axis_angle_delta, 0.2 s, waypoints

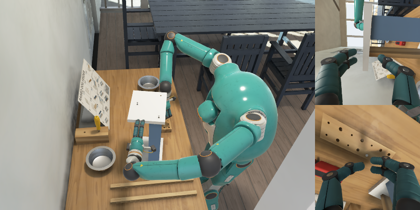R 341 -209 79, 0 -1 -100, -48 88 -1, 11, tips 0 -15 129, 12 14 131, -12 14 130. L 508 135 368, -22 -98 0, 0 0 -100, 49, tips 0 33 145, 12 -33 147, -12 -32 147. Base. Camera 566 958 1283, -11 -72 -68, -99 12 4

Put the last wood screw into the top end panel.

right position: 0.0 0.0 -0.2; gripper: 1.1; thumb: 0.0 0.0 0.1; index: 0.0 0.1 0.0; middle: 0.0 0.0 0.0
left position: 0.0 0.0 0.0; gripper: 4.9; thumb: 0.0 0.0 0.0; index: 0.0 0.0 0.0; middle: 0.0 0.0 0.0
base: 0.0 0.0 0.0
